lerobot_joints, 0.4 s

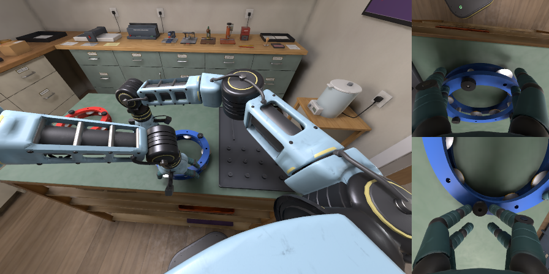R joints 96 7 -102 65 -80 82 79, 534 -3 58, 0 0 -100, -93 37 -1, 28, tips 19 -22 131, 19 22 131, -19 21 131, -19 -21 131. L joints 117 6 -116 113 -85 57 167, 368 -50 47, 20 -9 -98, 43 90 0, 112, tips 19 66 131, 19 -66 131, -19 -66 131, -19 66 131. Torso joints 680. Base. Head -26 49. Camera 121 -34 498, 59 -29 -76, -44 -90 0
{"right_j1.pos": 96.4, "right_j2.pos": 6.6, "right_j3.pos": -102.2, "right_j4.pos": 64.8, "right_j5.pos": -79.7, "right_j6.pos": 82.5, "right_j7.pos": 78.7, "right_grip.pos": 25, "right_thumb_x.pos": 18.6, "right_thumb_y.pos": -21.8, "right_thumb_z.pos": 131.0, "right_index_x.pos": 18.6, "right_index_y.pos": 22.2, "right_index_z.pos": 130.9, "right_middle_x.pos": -18.6, "right_middle_y.pos": 20.9, "right_middle_z.pos": 130.8, "right_ring_x.pos": -18.6, "right_ring_y.pos": -20.9, "right_ring_z.pos": 130.8, "left_j1.pos": 117.1, "left_j2.pos": 6.3, "left_j3.pos": -115.8, "left_j4.pos": 112.6, "left_j5.pos": -85.0, "left_j6.pos": 57.1, "left_j7.pos": 166.7, "left_grip.pos": 100, "left_thumb_x.pos": 18.6, "left_thumb_y.pos": 66.1, "left_thumb_z.pos": 131.0, "left_index_x.pos": 18.6, "left_index_y.pos": -66.1, "left_index_z.pos": 131.0, "left_middle_x.pos": -18.6, "left_middle_y.pos": -66.4, "left_middle_z.pos": 130.9, "left_ring_x.pos": -18.6, "left_ring_y.pos": 66.4, "left_ring_z.pos": 131.2, "t1.pos": 680.5, "forward.pos": 0.0, "left.pos": 0.0, "turn_left.pos": 0.0, "pan.pos": -26.3, "tilt.pos": 49.1}

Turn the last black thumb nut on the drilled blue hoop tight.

{"right_j1.pos": 96.4, "right_j2.pos": 10.4, "right_j3.pos": -100.9, "right_j4.pos": 72.5, "right_j5.pos": -81.2, "right_j6.pos": 82.4, "right_j7.pos": 18.1, "right_grip.pos": 25, "right_thumb_x.pos": 18.6, "right_thumb_y.pos": -22.0, "right_thumb_z.pos": 130.7, "right_index_x.pos": 18.6, "right_index_y.pos": 22.6, "right_index_z.pos": 130.8, "right_middle_x.pos": -18.6, "right_middle_y.pos": 21.6, "right_middle_z.pos": 130.9, "right_ring_x.pos": -18.6, "right_ring_y.pos": -21.5, "right_ring_z.pos": 130.9, "left_j1.pos": 115.8, "left_j2.pos": 5.9, "left_j3.pos": -116.5, "left_j4.pos": 111.4, "left_j5.pos": -84.6, "left_j6.pos": 56.9, "left_j7.pos": 165.6, "left_grip.pos": 100, "left_thumb_x.pos": 18.6, "left_thumb_y.pos": 66.1, "left_thumb_z.pos": 131.0, "left_index_x.pos": 18.6, "left_index_y.pos": -66.1, "left_index_z.pos": 131.0, "left_middle_x.pos": -18.6, "left_middle_y.pos": -41.5, "left_middle_z.pos": 137.8, "left_ring_x.pos": -18.6, "left_ring_y.pos": 41.4, "left_ring_z.pos": 137.7, "t1.pos": 679.2, "forward.pos": 0.0, "left.pos": 0.0, "turn_left.pos": 0.0, "pan.pos": -26.3, "tilt.pos": 49.0}
